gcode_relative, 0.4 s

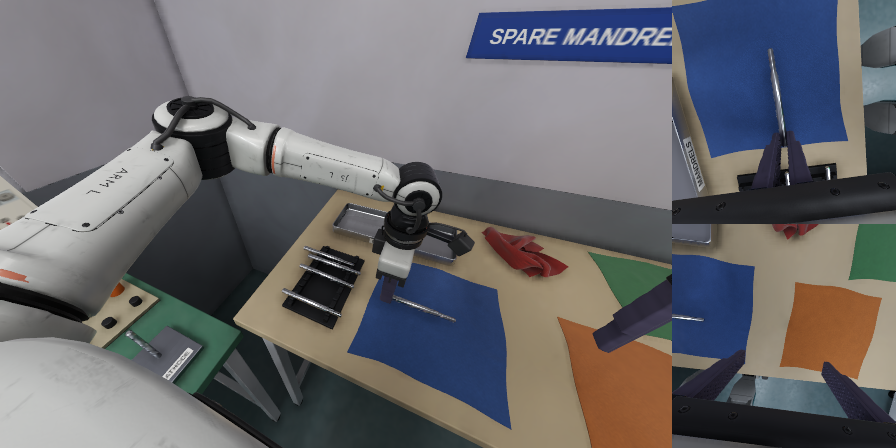R 411 -299 1030, 0 0 -100, 0 -100 0, 128. L 444 51 906, 0 0 -100, -100 -2 0, 11. Base. Head 25 40. Camera 147 36 1330, 70 32 -64, 42 -91 0

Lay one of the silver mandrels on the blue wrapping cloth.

T2 G91 G1 X7.1 Y-35.7 Z-31.6 A0.0 B0.0 C0.0 S0.4
